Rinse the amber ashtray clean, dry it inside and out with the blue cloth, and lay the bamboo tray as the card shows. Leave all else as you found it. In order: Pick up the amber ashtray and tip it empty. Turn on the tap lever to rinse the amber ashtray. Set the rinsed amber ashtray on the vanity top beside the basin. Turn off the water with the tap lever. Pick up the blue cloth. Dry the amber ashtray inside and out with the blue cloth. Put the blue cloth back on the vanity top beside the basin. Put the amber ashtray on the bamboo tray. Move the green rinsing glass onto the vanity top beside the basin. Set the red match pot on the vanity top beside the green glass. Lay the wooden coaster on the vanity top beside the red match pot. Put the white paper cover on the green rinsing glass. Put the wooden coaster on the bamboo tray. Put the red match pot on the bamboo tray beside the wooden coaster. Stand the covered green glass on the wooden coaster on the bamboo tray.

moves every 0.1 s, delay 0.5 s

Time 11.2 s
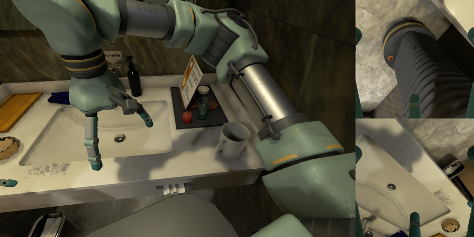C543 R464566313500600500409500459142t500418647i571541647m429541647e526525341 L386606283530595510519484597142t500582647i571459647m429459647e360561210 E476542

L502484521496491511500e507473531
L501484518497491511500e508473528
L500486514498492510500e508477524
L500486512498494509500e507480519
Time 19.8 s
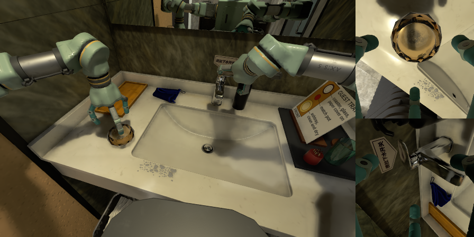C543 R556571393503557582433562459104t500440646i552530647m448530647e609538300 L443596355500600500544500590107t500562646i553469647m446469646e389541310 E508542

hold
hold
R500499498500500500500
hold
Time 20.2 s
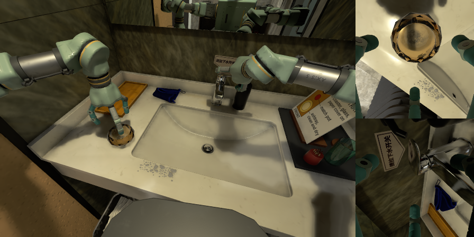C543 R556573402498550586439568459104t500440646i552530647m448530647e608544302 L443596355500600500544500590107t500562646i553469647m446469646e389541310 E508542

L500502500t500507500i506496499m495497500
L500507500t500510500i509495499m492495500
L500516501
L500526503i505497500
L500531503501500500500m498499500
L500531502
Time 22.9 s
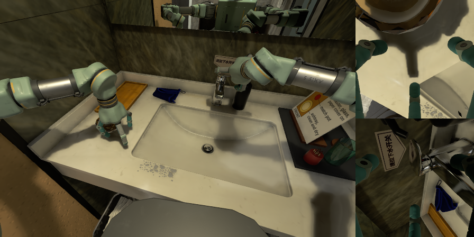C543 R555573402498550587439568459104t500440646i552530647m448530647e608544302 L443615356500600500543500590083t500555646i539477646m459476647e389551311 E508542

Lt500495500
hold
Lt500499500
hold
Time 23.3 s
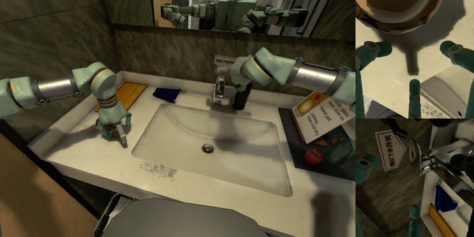C543 R555573402498550587439568459104t500440646i552530647m448530647e608544302 L443615356500600500543500590071t500547646i536479646m464479647e389551311 E508542

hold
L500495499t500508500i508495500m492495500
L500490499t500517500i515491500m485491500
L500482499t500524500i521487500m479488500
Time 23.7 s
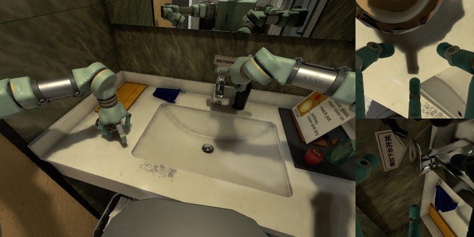C543 R555573402498550587439568459104t500440646i552530647m448530647e608544302 L443615356500600500543500590066t500541646i535480646m465480647e389551311 E508542

L500476499t500523500i521488500m479488500
L500472500
L498471502t500508500
L494475506
L489480510t500501500
L484488514
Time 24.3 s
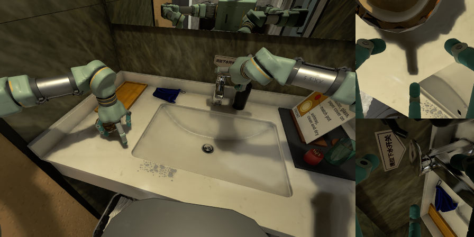C543 R555573402498550587439568459104t500440646i552530647m448530647e608544302 L443612356500600500543500590104t500561647i552470647m448470647e388549311 E508542

L482494516
L481498517
L481499517500500501500
L481499517
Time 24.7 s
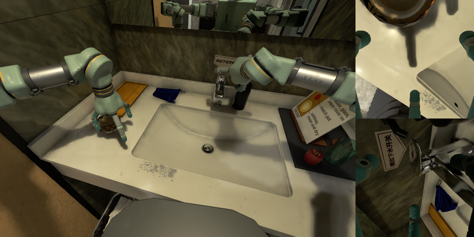C543 R555573402498550587439568459104t500440646i552530647m448530647e608544302 L442604358500600501543499590128t500572647i562464647m438464647e388545311 E508542

L481499517
L481500517
L482500516
L485500513
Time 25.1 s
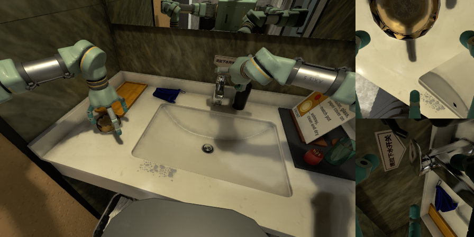C543 R555573402498550587439568459104t500440646i552530647m448530647e608544302 L436602363500600500543500590128t500572647i562464647m438464647e388544310 E508542

L489499509
L494499505
hold
hold
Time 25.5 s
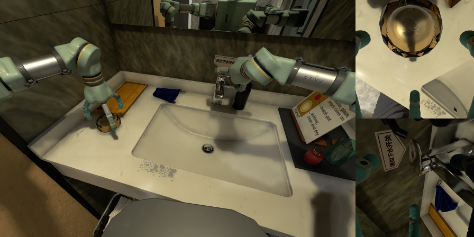C543 R555573402498550587439568459104t500440646i552530647m448530647e608544302 L430602369500600500543500590128t500572647i562464647m438464647e389544311 E508542

hold
L500499499500502500500
L500500500500505500500
L499502500500511500500
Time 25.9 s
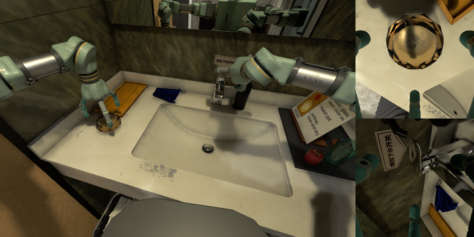C543 R555573402498550587439568459104t500440646i552530647m448530647e608544302 L426603372500600500544500590128t500572647i562464647m438464647e390544311 E508542

L499504501500516500500
L499508501500518500500
L499512501500517499500
L500516500500512500500
L500518499
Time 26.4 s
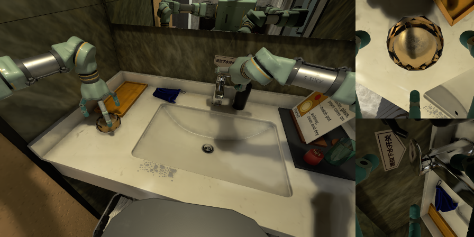C543 R555573402498550587439568459104t500440646i552530647m448530647e608544302 L426603373500600500546500589128t500572647i562464647m438464647e390544311 E508542

L500519499
L500519499
L500515499
L500511498
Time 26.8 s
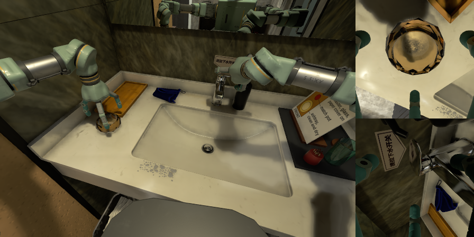C543 R555573402498550587439568459104t500440646i552530647m448530647e608544302 L425606373500600500562500578128t500572647i562464647m438464647e390545312 E508542

L501505499
hold
hold
Lt500495500i497502500m503502500
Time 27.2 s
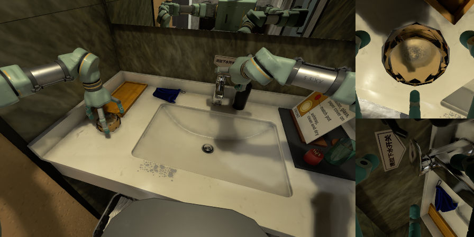C543 R555573402498550587439568459104t500440646i552530647m448530647e608544302 L425613373500600500565501576128t500572647i562464647m438464647e390549312 E508542

Lt500487500i490505500m510505500
Li490505500m510505500
Lt500491500i490505500m509505500
Lt500496500i490506500m509506500
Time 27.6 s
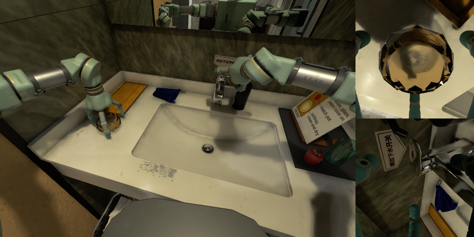C543 R555573402498550587439568459104t500440646i552530647m448530647e608544302 L425615373500600500565500576128t500572647i562464647m438464647e390550312 E508542

Lt500497500i490506500m499500500
Lt500495500i490506500
Lt500502500i499500500m501500500
Lt500497501i491505500m512507500
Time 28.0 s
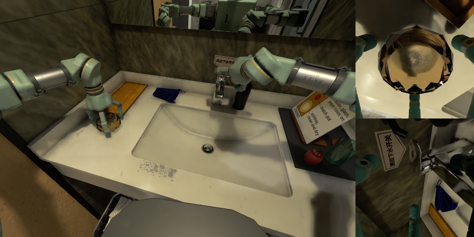C543 R555573402498550587439568459104t500440646i552530647m448530647e608544302 L425615373500600500565500576105t500560647i552469647m447469647e390550312 E508542

Lt500489500i482511497m522513498
Lt500482499i474515495m528516496
Li475514495m527515497
hold
hold
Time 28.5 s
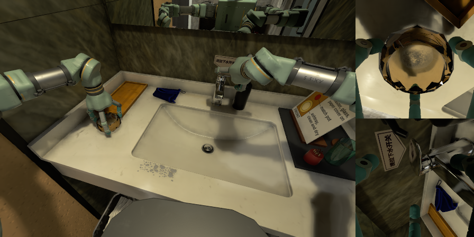C543 R555573402498550587439568459104t500440646i552530647m448530647e608544302 L425615373500600500565500576098t500558647i546473647m449471647e390550312 E508542

hold
L501490499
L501478499
L505459498501501499500
L513445497502503498500
L531446495505508497500
L549459493507513496500
L564476492509517495500
L571487491510519494500
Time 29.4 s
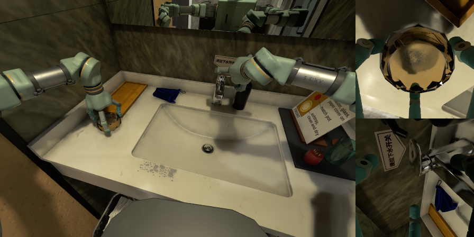C543 R555574402498550587439568459104t500440646i552530647m448530647e608544302 L425612373500600500565501576095t500557647i545475647m450472647e390547312 E508542

L573493491511519493500
L573495491511519492500
L572496491512520492500i475512495m525515497
L570498491512520492500
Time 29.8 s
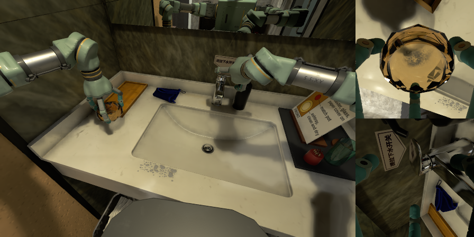C543 R555573402498550587439568459104t500440646i552530647m448530647e608544302 L435597373503600505572494570095t500557647i545475647m450472647e392541313 E508542

R501498499 L564500493512521492500
L558502495512521492500
L550504497512521492500
L543506498512521492500
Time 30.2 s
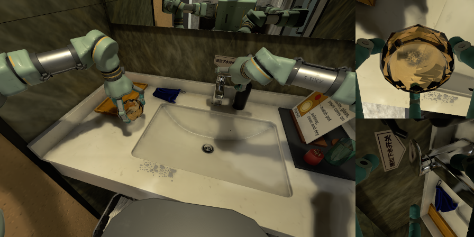C543 R555573402498550587439568459104t500440646i552530647m448530647e608544302 L459596371513598515584481551095t500557647i545475647m450472647e398543317 E508542

R500499500 L539508499512521492500
R500499503 L536509500512521492500
R500499507 L535510501512521492500
R500499510 L534510501512521492500
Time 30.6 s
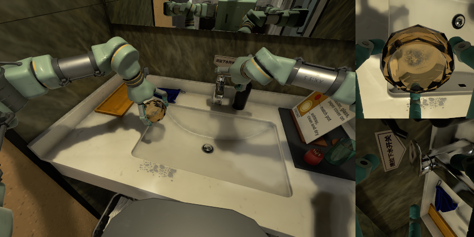C543 R555573402498550587439568459104t500440646i552530647m448530647e608544302 L480597369525594524591469527095t500557647i544474647m450472647e404547321 E508542

R500499512e490502507 L534510501512521492500
R500500514e488501508 L534509501512521492500
R500500514 L535510501512521492500i477513496
R500500514 L535510501513521492500
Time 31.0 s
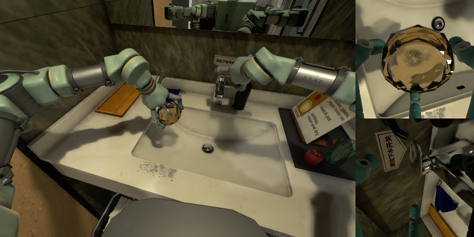C543 R556574403498550587439568459104t500440646i552530647m448530647e607544303 L493600370539588528591459501095t500557647i544474647m449472647e407553323 E508542

R500499514 L535510502513521492500
R500500514 L537512502512521492500
R500499514 L541519504511519493500
R501499514 L546526505510517494500
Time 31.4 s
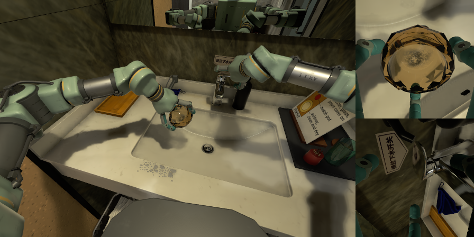C543 R555574407498550587439568459104t500440646i552530647m448530647e604544304 L505603371553580528585453474095t500557647i544474647m449472647e410561325 E508542

R500499511 L542526505508512495500
R500499508 L533522504505508496500
L519512502503504498500
L509505500
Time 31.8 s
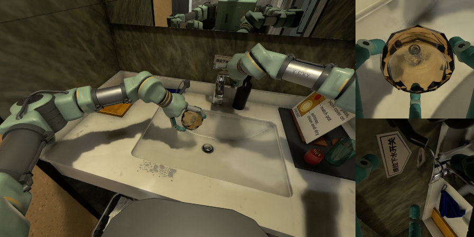C543 R555574412498550587439568459104t500440646i552530647m448530647e601545306 L517607372566571525571452448095t500557647i544474647m449472647e416568326 E508542

hold
hold
Li478514495m527514496
hold
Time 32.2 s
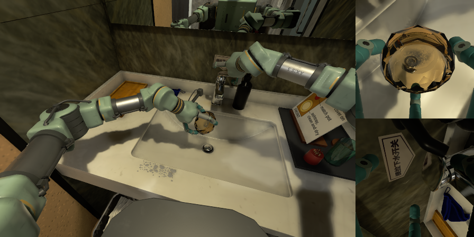C543 R555575416498550587439568459104t500440646i552530647m448530647e598546308 L530616374572566520561453436095t500557647i544474647m449472647e426576328 E508542

hold
L499497498
R499497497 L498497498
hold
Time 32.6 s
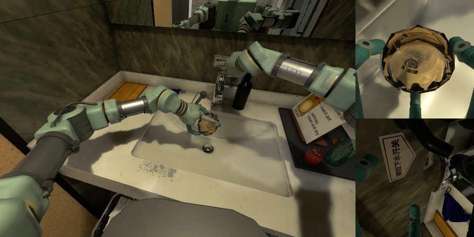C543 R555575417498550587439568459104t500440646i552530647m448530647e598546308 L531617374573566520560454435095t500557647i544475647m449472647e427576328 E508542

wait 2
R500498498 L501497501
L503497504
L507496510
L510495514
L512495518
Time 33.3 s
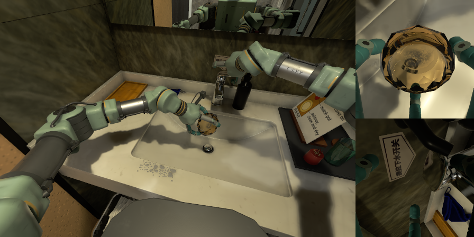C543 R555574416498550587439568459104t500440646i552530647m448530647e598546308 L531617374573566520560454435095t500557647i544475647m449472647e426576328 E508542

L513494520
L514494520
L514494520501499499500
L513495520
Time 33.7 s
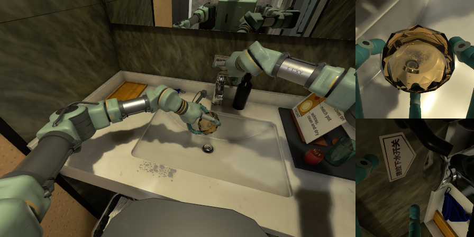C543 R555574416498550587439568459104t500440646i552530647m448530647e598546308 L533617377573566520560454435095t500557647i544475647m449472647e429576329 E508542

L512495519
L510495516500499500500
L507496511
R499497498 L504497506
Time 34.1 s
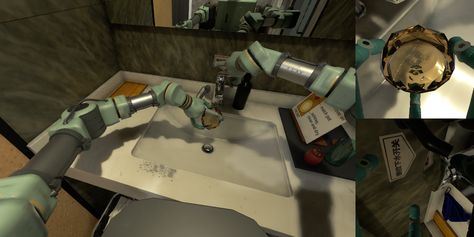C543 R555574416498550587439568459104t500440646i552530647m448530647e598546308 L537616384573566520560454435095t500557647i544475647m449472647e437575330 E508542

R499495498
R499493499500499499500
R500491499
R500489499
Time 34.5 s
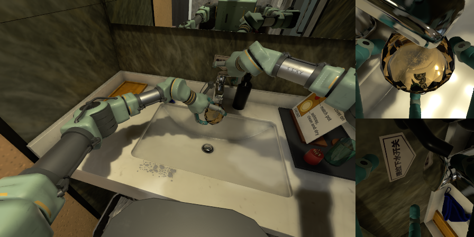C543 R555574416498550587439568459104t500440646i552530647m448530647e598546308 L541615390573566521561454435095t500557647i544475647m449472647e444574331 E508542

R500488499
R500488500
R500489500
R500491499 L498497498
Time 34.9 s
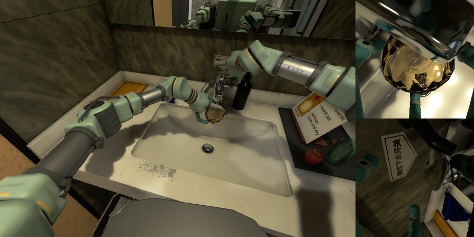C543 R555573416498550587440568459104t500440646i552530647m448530647e598545308 L542615391572566521561454435095t500557647i544475647m449472647e446574331 E508542

R500492499i499498500 L497497499
L496497499
R499496498i498497500
R499498496i498496500 L497497498
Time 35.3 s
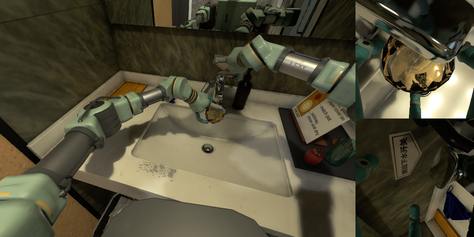C543 R555570417497550587440568459105t500440646i553532646m448530647e598543308 L542615391572566521561454435095t500557647i544475647m449472647e446574331 E508542

R498500495
R498502492i498496500 L498497498t500479498i473516494m531517495
R496504488
R495503483i498498501 L500497498
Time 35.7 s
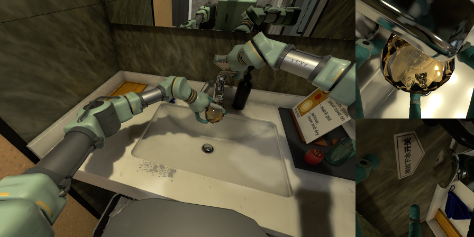C543 R556569417498550587440568459106t500440646i553532646m448530647e598543308 L541615391572566521561454435095t500557647i544475647m449472647e445574331 E508542

R494500480i499500500
R494493481i500501500 L502497498
R494486484i501502500 L502497497
R495479489 L502497497
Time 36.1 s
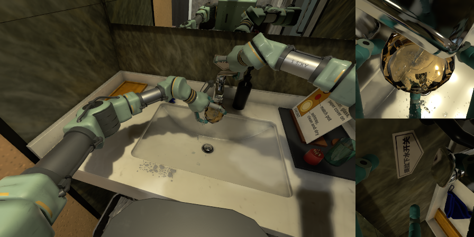C543 R555569415498550587440569459104t500440646i552529646m448530647e599543307 L541615391572566521561454435094t500557647i544475647m449472647e445574331 E508542

R496475494e495483500 L502497497
R498473499e492483502
R499473503 L501497498
R501479510 L501497498
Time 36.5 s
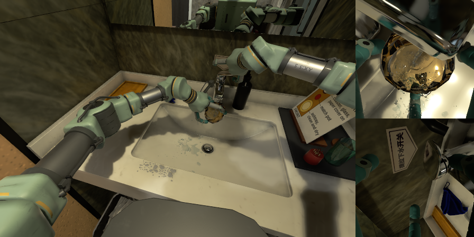C543 R553569410498550587440569459104t500440646i551529647m448530647e601542305 L541615391572566521561454435094t500557647i544475647m449472647e446574331 E508542

R503487517
R505495522
R506500523
R504505517 L498497498
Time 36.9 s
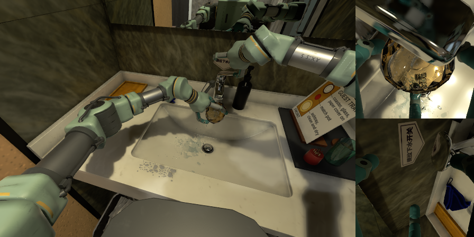C543 R553561409498550587440569459104t500440646i552530647m448530647e601536305 L542615391572566521561454435094t500557647i544475647m449472647e446574331 E508542

R502510510 L497497498
R501513503 L496497498
R500515500 L496497499
R500514499
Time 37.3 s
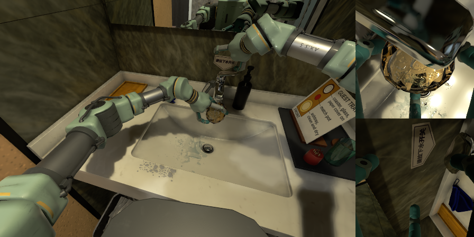C543 R554558416497550586440568459104t500440646i552530647m448530647e596536307 L542615391572566521561454435094t500557647i544475647m449472647e447574331 E508542

R499512499
R499510498
R499509498
R499507498
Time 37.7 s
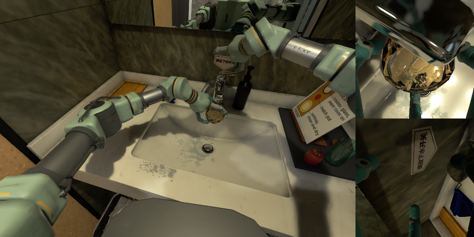C543 R555562419498550587440569459104t500440646i552530647m448530647e595539308 L542615391572566521561454435094t500557647i544475647m449472647e446574331 E508542

R499505499
Ri503504500
Ri504506499
Ri505507499
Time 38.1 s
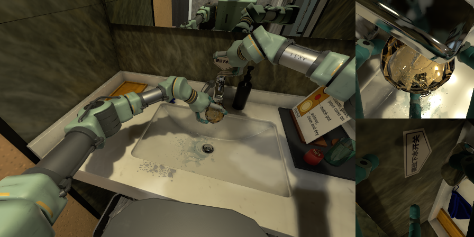C543 R555566419498550587440569459103t500440646i551528647m448530647e595542309 L542615391572566521561454435094t500557647i544475647m449472647e446574331 E508542

Ri506508499
Ri507509499
Ri508509499
Ri508510499
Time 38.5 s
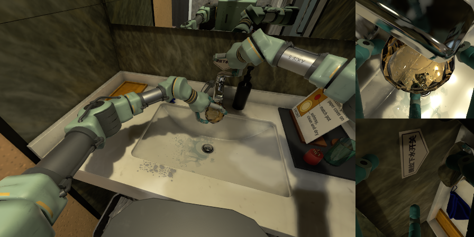C543 R555567419498550587440569459101t500440646i548526647m448530647e595542309 L542615391572566521561454435094t500557647i544475647m449472647e446574331 E508542

Ri509511499
hold
Ri510512499
Ri510512499
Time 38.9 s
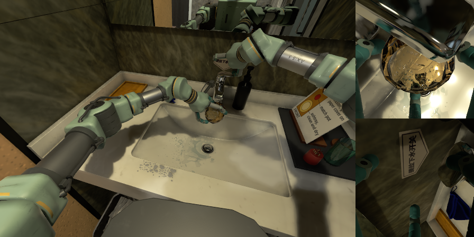C543 R555567419498550587440569459101t500440646i549526646m448530647e595542309 L542615391572566521561454435094t500557647i544475647m449472647e446574331 E508542

Ri511513499
Ri511513498
Ri511514498
Ri512514498
